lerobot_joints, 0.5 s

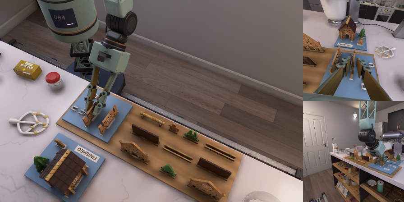R joints -35 49 127 70 -45 -6, 728 220 74, 62 -38 -69, -51 -86 0, 26. Torso joints 258. Base. Camera 1246 427 892, -55 2 -84, 4 100 0
{"j1.pos": -35.4, "j2.pos": 48.6, "j3.pos": 127.1, "j4.pos": 70.3, "j5.pos": -45.2, "j6.pos": -5.9, "grip.pos": 15, "t1.pos": 257.7, "forward.pos": 0.0, "left.pos": 0.0, "turn_left.pos": 0.0}

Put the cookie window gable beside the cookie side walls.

{"j1.pos": -35.3, "j2.pos": 43.9, "j3.pos": 127.9, "j4.pos": 70.8, "j5.pos": -44.0, "j6.pos": -9.7, "grip.pos": 15, "t1.pos": 257.7, "forward.pos": 0.0, "left.pos": 0.0, "turn_left.pos": 0.0}
